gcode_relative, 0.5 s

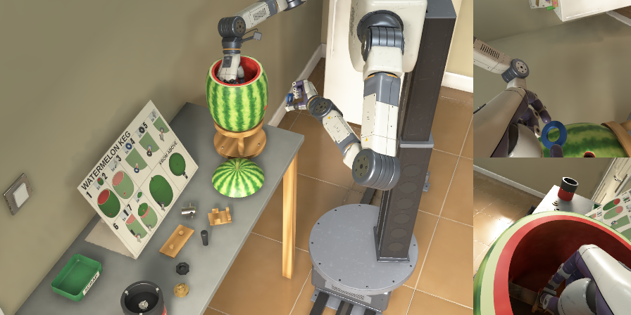R 478 15 231, -30 11 -95, 40 91 -3, 0, tips 15 38 124, 16 53 125, 6 45 63, -10 43 55, -22 42 50. L 319 50 242, 82 -38 -42, 36 92 -14, 19, tips 17 -22 107, 17 -70 108, 6 -44 67, -10 -41 60, -21 -40 54. Base. Camera 323 1679 1593, 8 -71 -70, -100 -6 -5

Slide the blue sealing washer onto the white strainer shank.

T1 G91 G1 X3.3 Y-0.7 Z1.4 A0.1 B-0.1 C-0.1 S0.0
T2 G91 G1 X0.0 Y0.0 Z0.0 A0.0 B0.0 C0.0 S4.5
